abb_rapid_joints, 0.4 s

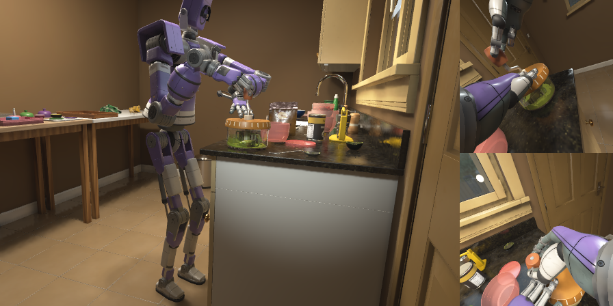R joints 26 15 13 131 34 -87 54, 472 -198 1113, 37 67 -64, 88 -47 1, 26, tips 15 24 124, 23 65 125, 4 65 125, -10 43 56. L joints 81 17 -97 105 23 -47 65, 413 -157 970, 13 -25 -96, -66 70 -27, 30, tips 56 -104 74, 27 -143 97, 5 -154 102, -17 -145 97. Torso joints 517. Base. Camera 1007 -1224 1099, -50 85 -19, 86 51 4
T_ROB_R: MoveAbsJ [25.5,15.3,13.0,130.6,34.5,-86.9,53.6], vmax, fine, tool0;
T_ROB_R: g_MoveTo 25.8;
T_ROB_R: Set_thumb [15.4,24.3,123.8];
T_ROB_R: Set_index [23.1,64.9,125.3];
T_ROB_R: Set_middle [4.3,65.3,124.6];
T_ROB_R: Set_ring [-10.1,42.7,56.2];
T_ROB_L: MoveAbsJ [80.7,17.3,-96.6,105.2,22.7,-47.2,64.6], vmax, fine, tool0;
T_ROB_L: g_MoveTo 29.9;
T_ROB_L: Set_thumb [56.0,-103.7,74.0];
T_ROB_L: Set_index [26.8,-143.4,96.9];
T_ROB_L: Set_middle [4.5,-153.7,101.5];
T_ROB_L: Set_ring [-17.4,-145.0,97.3];
Set_torso [517.0];
Set_base [0.0,0.0,0.0];

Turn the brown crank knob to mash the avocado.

T_ROB_R: MoveAbsJ [26.6,15.2,12.3,129.7,34.2,-86.9,54.1], vmax, fine, tool0;
T_ROB_R: g_MoveTo 11.0;
T_ROB_R: Set_thumb [21.6,66.1,103.8];
T_ROB_R: Set_index [21.3,50.1,120.4];
T_ROB_R: Set_middle [5.0,44.5,114.5];
T_ROB_R: Set_ring [-10.0,42.7,56.1];
T_ROB_L: MoveAbsJ [81.8,16.4,-97.8,103.3,27.6,-47.8,63.5], vmax, fine, tool0;
T_ROB_L: g_MoveTo 14.9;
T_ROB_L: Set_index [26.7,-143.4,97.0];
T_ROB_L: Set_middle [0.4,-134.8,117.8];
T_ROB_L: Set_ring [-16.8,-135.3,106.9];
